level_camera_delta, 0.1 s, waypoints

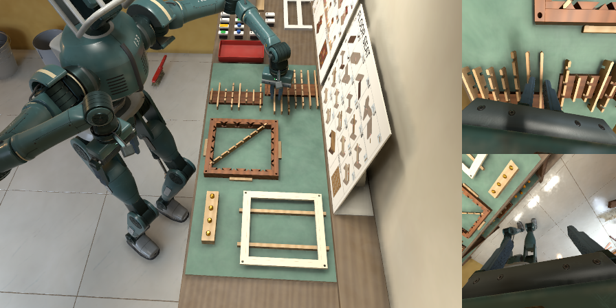R -307 869 649, 0 100 0, -55 0 -84, 110. L 151 1142 1176, 0 100 0, -96 0 27, 18. Base. Camera 2057, -2 79 62, 100 2 0

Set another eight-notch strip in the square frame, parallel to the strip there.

R500500500 L518501525500492500500 B500500500
